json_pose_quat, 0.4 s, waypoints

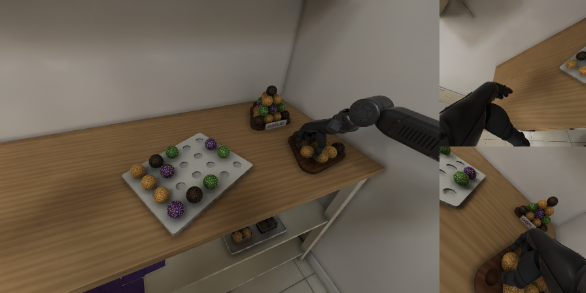R 538 -450 46, 0 0 -100, 96 26 0, 35, tips 15 11 124, 15 78 125, 7 44 65, -10 42 58, -22 41 52. L 317 281 243, 0 0 -100, -88 -48 0, 96, tips 15 12 123, 21 -106 124, 4 -106 125, -13 -107 122, -28 -104 102. Base. Head -15 33. Camera 138 -23 452, 74 -21 -63, -25 -97 3
{"right": {"position": [0.538, -0.450, 0.046], "rotation": [0.001, 0.607, 0.795, 0.002], "gripper": 0.035, "thumb": [0.015, 0.011, 0.124], "index": [0.015, 0.078, 0.125], "middle": [0.007, 0.044, 0.065], "ring": [-0.010, 0.042, 0.058], "little": [-0.022, 0.041, 0.052]}, "left": {"position": [0.317, 0.281, 0.243], "rotation": [0.000, 0.860, -0.510, 0.001], "gripper": 0.096, "thumb": [0.015, 0.012, 0.123], "index": [0.021, -0.106, 0.124], "middle": [0.004, -0.106, 0.125], "ring": [-0.013, -0.107, 0.122], "little": [-0.028, -0.104, 0.102]}, "base": [0.000, 0.000, 0.000], "head": [-0.255, 0.570]}

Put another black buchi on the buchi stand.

{"right": {"position": [0.524, -0.388, 0.080], "rotation": [0.001, 0.543, 0.839, 0.003], "gripper": 0.040, "thumb": [0.015, 0.009, 0.124], "index": [0.015, 0.084, 0.125], "middle": [0.007, 0.043, 0.074], "ring": [-0.010, 0.041, 0.064], "little": [-0.021, 0.040, 0.057]}, "left": {"rotation": [0.001, 0.860, -0.510, 0.001]}, "head": [-0.257, 0.570]}
